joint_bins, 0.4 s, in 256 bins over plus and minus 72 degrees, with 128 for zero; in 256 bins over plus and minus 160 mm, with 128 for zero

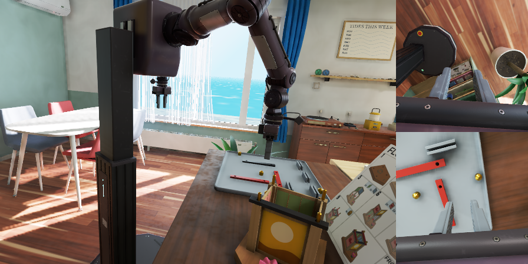R joints 64 108 -103 109 -52 -4 -25, 230 -526 150, 0 -1 -100, -91 -40 0, 27. L joints 84 69 -105 135 -77 -16 66, 299 235 217, 0 0 -100, 100 1 0, 36. Torso joints 943. Base. Camera -528 -886 422, 70 67 -25, 70 -71 7

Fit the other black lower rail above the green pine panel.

128 96 134 118 122 122 143 62 128 128 128 128 128 128 128 84 128 128 128 128
